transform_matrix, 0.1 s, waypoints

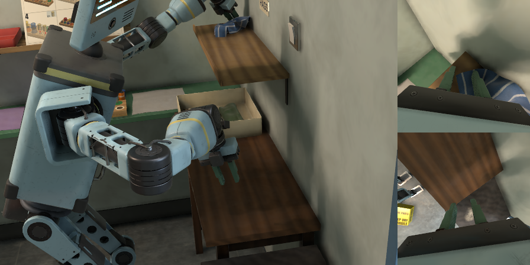R 451 -272 171, 27 -1 -96, 91 -33 26, 33. L 654 649 380, 50 30 -81, 54 -84 2, 39. Base. Camera 252 -1578 994, 8 89 -45, 99 -13 -8
right matrix: 0.316 0.909 0.273 0.451 0.945 -0.327 -0.005 -0.272 0.085 0.260 -0.962 0.171; gripper: 0.033
left matrix: 0.679 0.537 0.501 0.654 0.447 -0.844 0.297 0.649 0.582 0.023 -0.813 0.380; gripper: 0.039
base: 0.000 0.000 0.000

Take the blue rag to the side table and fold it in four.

right matrix: 0.307 0.911 0.274 0.451 0.948 -0.319 -0.003 -0.271 0.084 0.260 -0.962 0.171
left matrix: 0.664 0.564 0.491 0.653 0.469 -0.826 0.314 0.648 0.582 0.022 -0.813 0.376
